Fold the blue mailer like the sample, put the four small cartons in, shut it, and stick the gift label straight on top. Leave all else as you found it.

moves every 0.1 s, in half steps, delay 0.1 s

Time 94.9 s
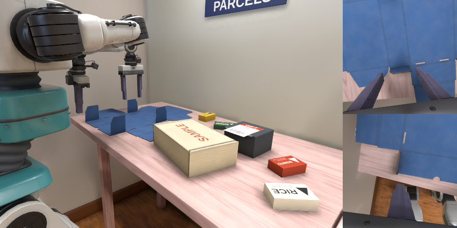C514 R397559483490599510568514428000e468477441 L448553536500600500428500431085e379486506

hold
L500498500
hold
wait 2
R498510507 L500522500
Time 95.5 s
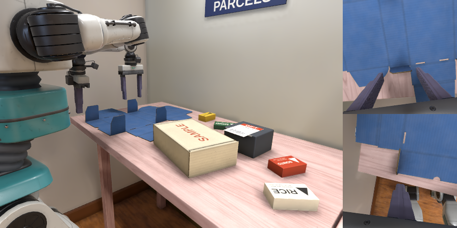C514 R397559483490599510568514428000e468477441 L448553536500600500428500431085e379485506

R497518514 L500542500e502516499
R496522517 L498552501e502520499
R498518518 L499546498e500518500
R504512516 L493530492
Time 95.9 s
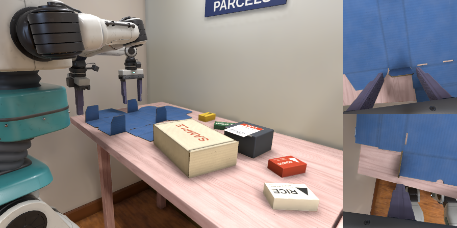C514 R396562486490599510568514428000e466479442 L448560536500600500428500431085e379488506

R512502515 L487506490
R514496514501500497500 L487496488
R511492513505500496500 L489494489
R515484516510502492500 L487490490
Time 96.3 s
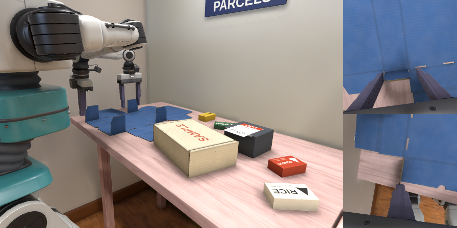C514 R398564489490599510568514428000e466480443 L446564535500600500428500431085e375490508

R523476521514504486500 L486484486
R530474527517504483500 L483484485
R537478533518504480500 L483488485
R543484539518506480500 L483494485
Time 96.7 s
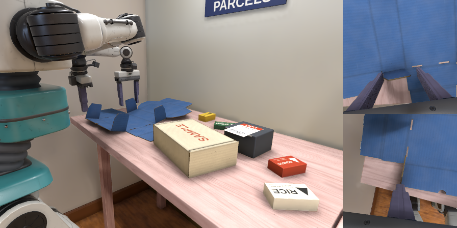C514 R401559492498598518569514429000e465475442 L444560533502600501428502431085e371488510

R546490540520506479500 L485496484
R547502542519506477500e481478501 L483498485496500506500
R547510542519504477500 L484500487494500507500
R545514538517504478500 L484500487
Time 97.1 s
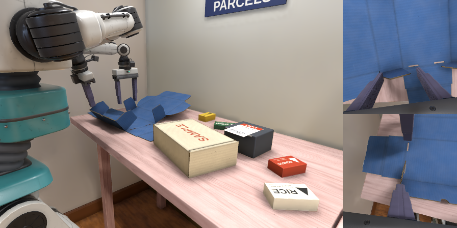C514 R408555499513594532569515429000e462469442 L442557531502600502428503431085e368486511

R539516534516504481500 L483498485494502507500
R535522529513504484500 L483500483
R524526518506502489500 L481502486494500507500
hold
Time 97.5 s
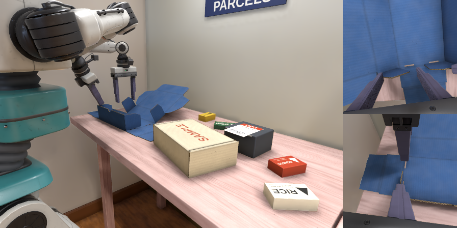C514 R415554506525587542569515429000e458467443 L440555529501600501427501431085e366485512

R508524503499502498500
hold
hold
L485506489494500507481
